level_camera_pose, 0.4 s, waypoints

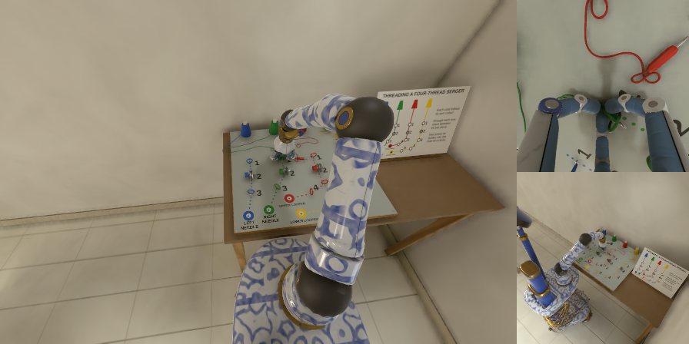R 107 644 607, -3 97 23, 11 23 -97, 10, tips 0 -13 132, 12 6 132, -12 5 132. Base. Head -7 51. Camera 1430, 0 78 62, 100 0 0
R527661402497597523511523403010t500500500i500500500m500500500 B500500500 E500500

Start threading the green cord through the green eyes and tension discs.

R527661402497597523511523403017t500497500i503503501m497503500
